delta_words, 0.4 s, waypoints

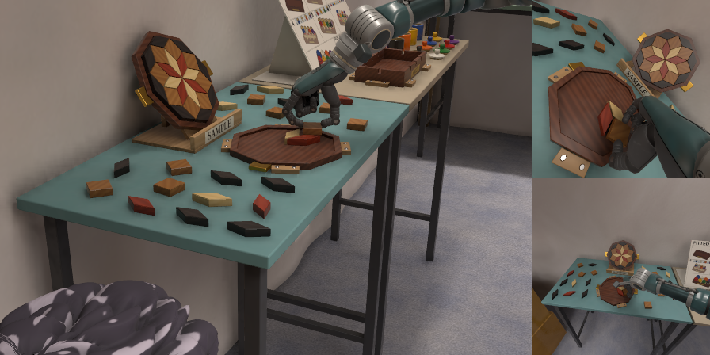R 94 452 1320, 0 100 -3, -100 1 5, 20, tips 17 22 107, 17 69 108, 6 45 63, -11 43 56, -22 42 51. Base. Camera 479, 0 39 92, 100 -1 0

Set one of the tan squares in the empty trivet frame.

R left 3 down 7 away 1 tipleft 4 close 15t500506498i501493498m500500500r500500500l501499501 B500500500
